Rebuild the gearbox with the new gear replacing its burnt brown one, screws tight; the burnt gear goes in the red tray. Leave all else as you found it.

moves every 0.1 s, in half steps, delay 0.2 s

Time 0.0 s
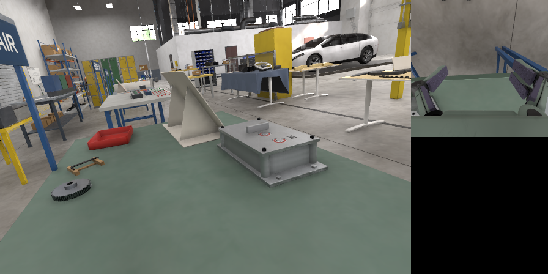C518 R631540334500600500526500403120e719500344

hold
R500494500
R500480500e500482500
R500464500e500464500
R500460500e500458500
R500468500e500464500
R500482500e500478500
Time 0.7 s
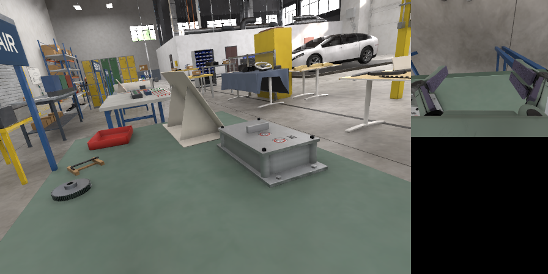C518 R631534334500600500526500403120e719496344

hold
hold
hold
hold
R500488500500500500460e496504496
R500482500500500500460e494506494
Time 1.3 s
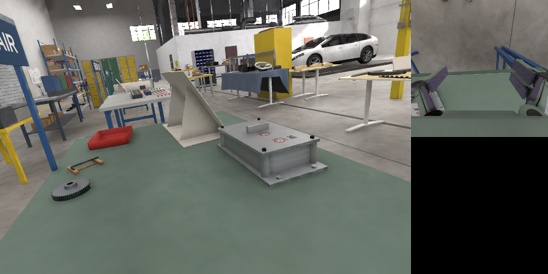C518 R631531334500600500526500403120e719491344

R500488500500500500460e496504496
R500496500500500500460
R500500500500500500460
R500500500500500500460
R500500500500500500460
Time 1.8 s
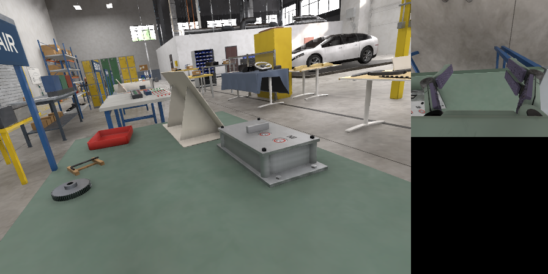C518 R631529334500600500526500403101e718492344

R500500500500500500460
R500500500500500500460
R500500500500500500460
hold
hold
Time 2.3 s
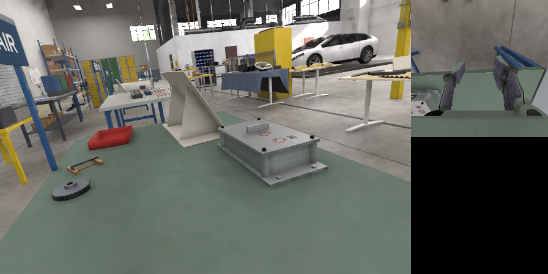C518 R631529334500600500526500403060e718492344

hold
hold
hold
R498500500496502502500
R490504497488506507500
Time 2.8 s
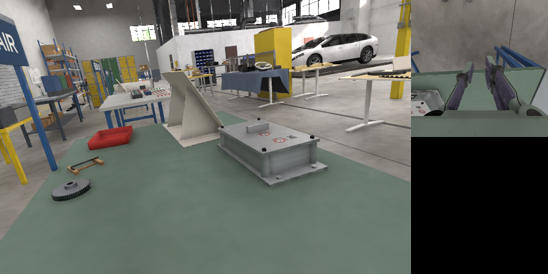C518 R631529334500600500526500403024e718492344

R482504497475514515500
R474502496463522522500e531496514
R466496502454528525500e539492518
R461488512448534529500e541496520
R459480524448540529500e543500521
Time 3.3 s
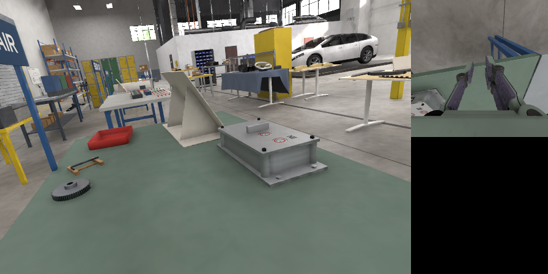C518 R628529333489598483517485403024e722492345

R462476534452540525500e539500518
R468478538461536522500e533500516
R478484535471528514500e525502512
R489492519486516507500e514504507
R496498508
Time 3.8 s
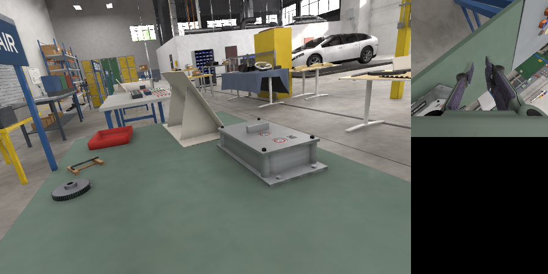C518 R617524340456576452494444417024e732491350

hold
hold
hold
hold
R496502500500502502500
R488506501502506506500e504510496
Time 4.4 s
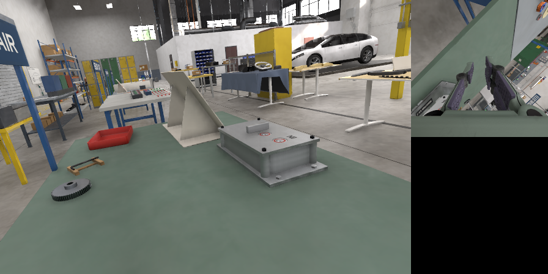C518 R616523343450571451490439422024e733491351

R478510507505510510500e504516494
R469512510507514514500e504524492
R459514514507518518500e505534488
R451516521509524523500e507542486
R446514529510528527500e507550484
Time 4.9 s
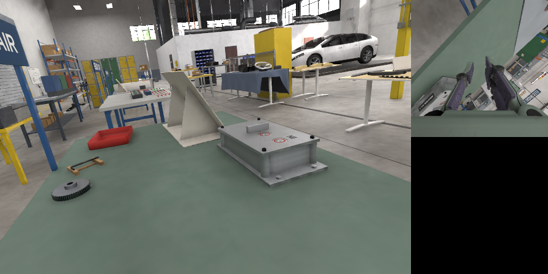C518 R611525344442569457489441420024e734494350

R444510537512530533500e509562483
R443506545514532539500e507564486
R447498553513534543500e509568489
R454490561513538547500e509578490
R464480564513536549500e504580492
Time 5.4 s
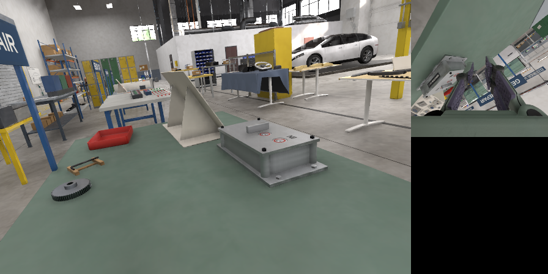C518 R598528351420555478484444419024e735508345

R473464556507534551500e500562496
R483452543491528550500e502530500
R496450534477526547500e510502503
R510460539470528540500
R521474549466532534500e510482507
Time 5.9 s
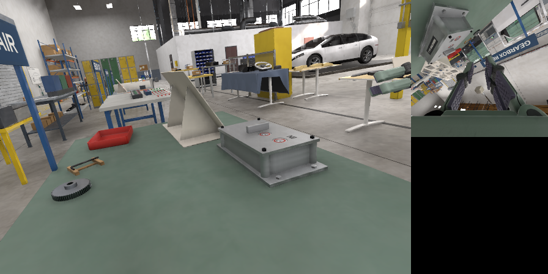C518 R587523367402515511482443420024e736524344

R529494558468534526500e506480506
R534510562471536518500e506484504
R538522560471536514500e502482504
R541532555473536508500e502484502
R539536546478532503500e502486502
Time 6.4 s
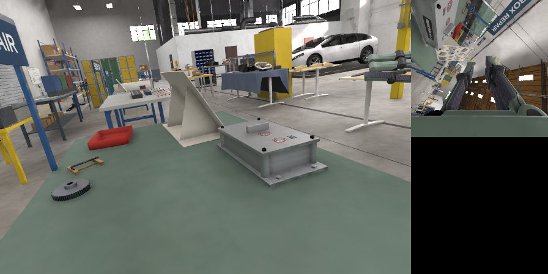C518 R593516382410491542484417447024e738520345

R536534536482526499500e500484504
R530530526486520499500e502486504
R521522517488516499500e500492500
R511512511
R504506504498504500500
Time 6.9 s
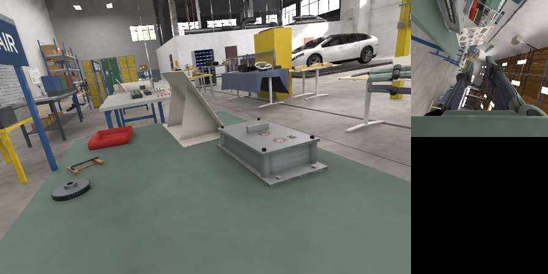C518 R604525393425498566476408470024e740517346

hold
hold
hold
R500498506498502500500
R503496520496510500500
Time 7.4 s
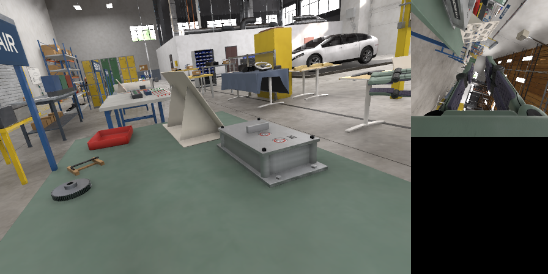C518 R605527395428500569475407474024e739516346

R506494538492520498500e477488487
R509492557488528497500e461484482
R514494575482538497500e445478475
R523498588476546497500e431470474
R533504590472552494500e419464475
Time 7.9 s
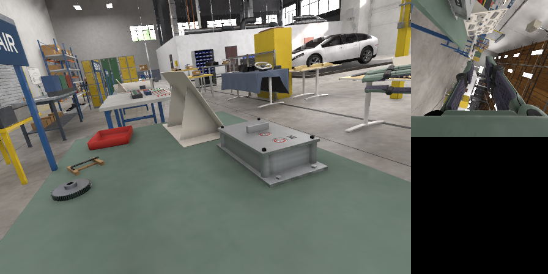C518 R606526402437506578470406483024e734514344

R543510589466556492500e409464478
R551518583458558491500e403464482
R554524571452558491500e392460490
R551526555444556491500e386456497
R546526539438552494500e383456507
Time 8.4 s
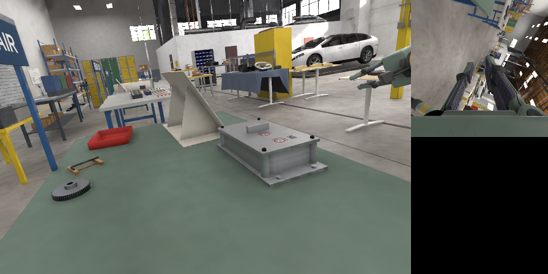C518 R616528427483535592467410528024e711504337

R533522522438544500500e393456516
R519514509438538504500e394458524
R508504500437532510500e398460532
R494494498441522516500e412462537
R486484499449516519500e421466539
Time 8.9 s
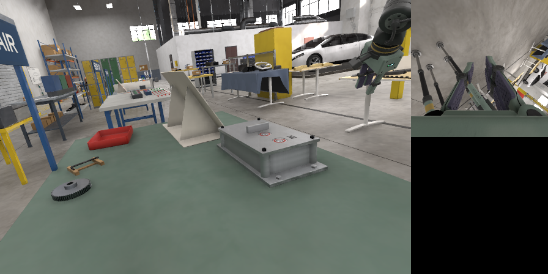C518 R627533436519576562487439578024e681492340

R482478501457512521500e434470538
R482476501463508522500e446474537
R484476503473506520500e458480532
R486478505479504517500e468484524
R490484503487502511500e479490519
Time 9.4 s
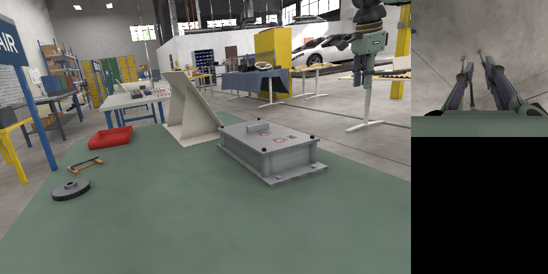C518 R623529436509599511510488599024e660483350

R496492502494500506500e489496509
hold
R500500500
R500500500
hold
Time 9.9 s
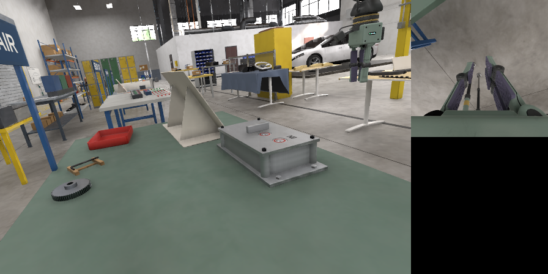C518 R621525436500600500512500599024e655481354

B501499501
B503496504
B508491508
B513485513
B517480517
B521476522
B526472526
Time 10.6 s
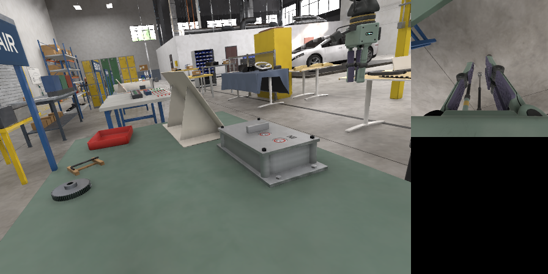C518 R617525436500600500510500600024e653481355

B529468530
B532465533
B534463534
B535462535
B537460537
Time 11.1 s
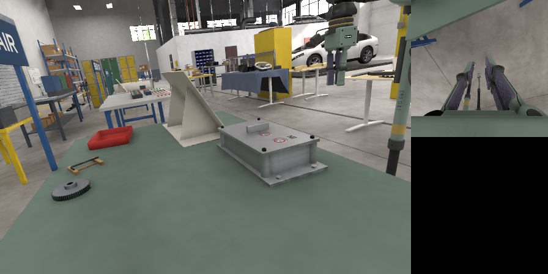C518 R599525434500600500499500600024e644481357

B537459538
B537459538
B536461537
B535462535
B532465532
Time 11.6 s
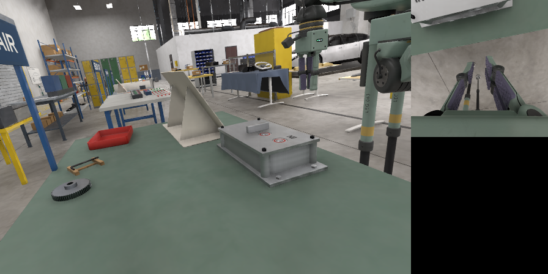C518 R578525429500600500486500599024e631481358

B530467531
B527470528
B523474524
B519479519
B515483516
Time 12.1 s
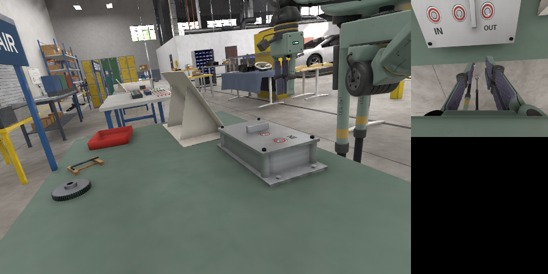C518 R556525420500600500473500596024e619481358

B510488511
B505494506
hold
hold
hold
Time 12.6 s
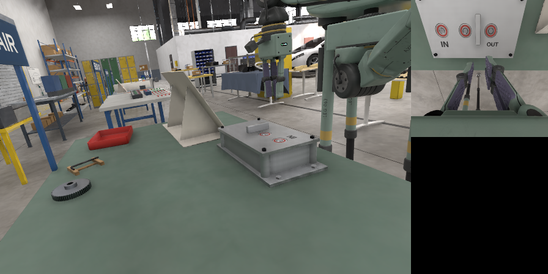C518 R548525416500600500468500595024e614481357

hold
hold
E499501
E488513
E470533
E457547
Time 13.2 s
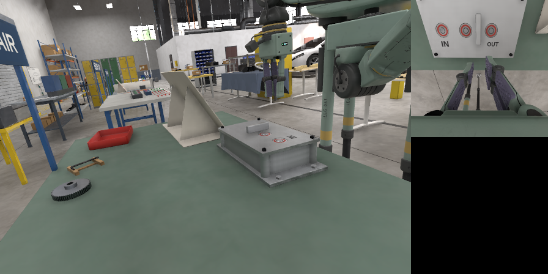C518 R548525416500600500468500595024e614481357

E461541
hold
hold
hold
hold
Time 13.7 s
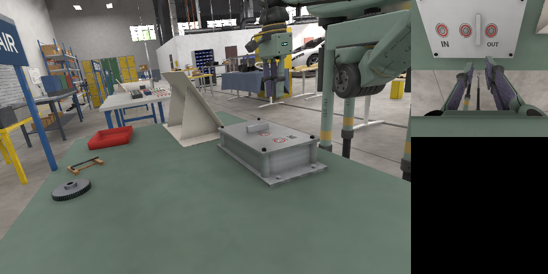C518 R548525416500600500468500595024e614481357

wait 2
R497500501500502500494
R483506507500518500500e456530487
R466512512500538500500e426550481
R458516511500568500500e424548487
R462512513500592500500e432540494
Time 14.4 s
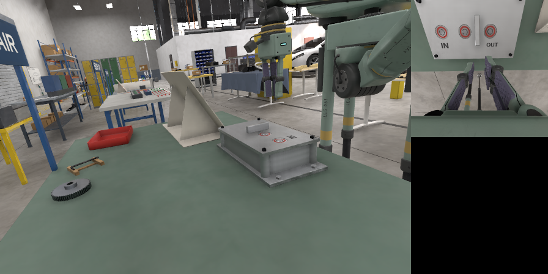C518 R547526417500600500473500596019e611484356

R464512513500604500500e431544498
R462514513499606502500e441538501
R462514513499606502500e457516509
R464512513500604500500e470496513
R464510513500606500500e466502512
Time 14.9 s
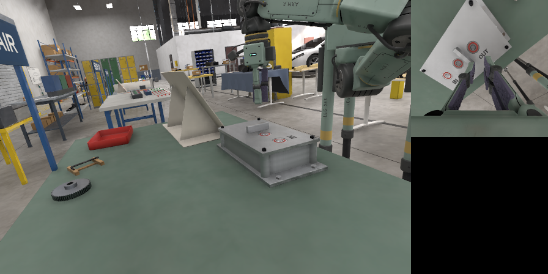C518 R536530420500600500554500584018e591496354

R462512513499606502500e469502511
R462514513499608502500e465514509
R464512513500604500500e468508513
R464512513500606500500e470506513
R462510513499608502500e472502514
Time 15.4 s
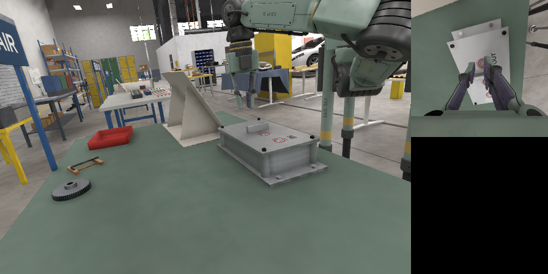C518 R526533423500600500600500509018e582497358

R462512513499606502500e470508513
R464512513500606500500e472504514
R462514513500608500500e471504516
R464514513500608500500e476500515
R466518512500606500500e470518513
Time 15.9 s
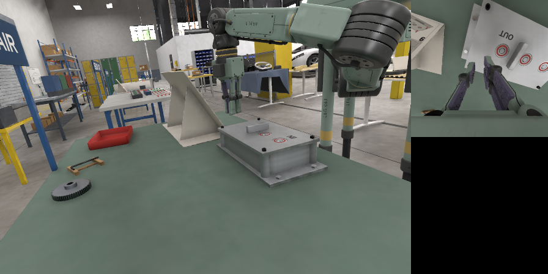C518 R515536427500600500553500415018e573498362

R470520509501604503500e466534512
R481524506501580503500e482526504
R492522504500552500500e499496502
R497514501500526500500e506486500
R498508499
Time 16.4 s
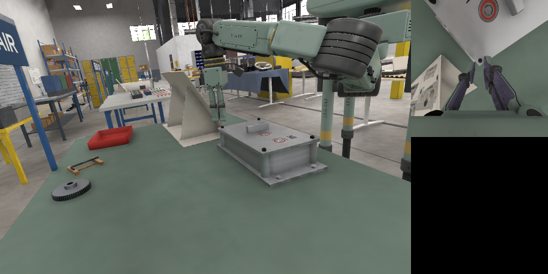C518 R507542430500600500463500407018e566503365

hold
hold
hold
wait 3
R500508500
R500518500
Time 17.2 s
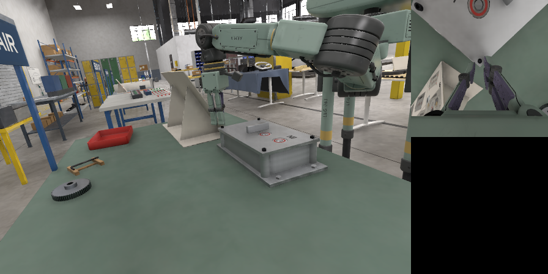C518 R506544430500600500453500412018e566502365

R500518500
R500512500500502500482
hold
hold
R500500500
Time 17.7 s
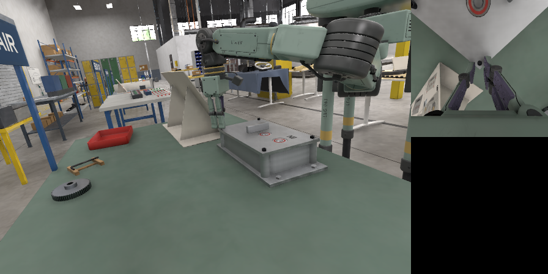C518 R506547430500600500452500412018e566503365

hold
hold
hold
hold
hold
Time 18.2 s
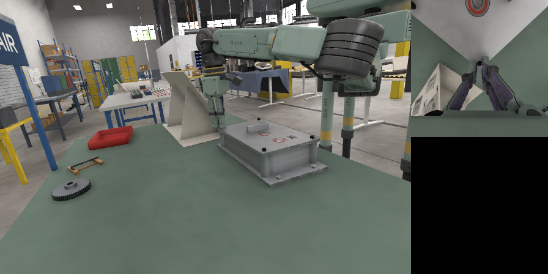C518 R506547430500600500452500412009e566503365

hold
R500500500500490500500
R499500497500450500500
R499500496500406500500
R500500494500384500500
